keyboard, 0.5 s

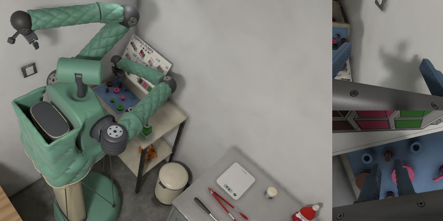R -126 1615 1623, 12 98 12, 69 0 -72, 23. L -551 965 1194, -18 83 53, -68 -50 54, 110. Base. Camera 1713, 11 76 64, 99 -15 0

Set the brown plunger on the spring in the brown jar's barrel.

R> d3 f33 w4
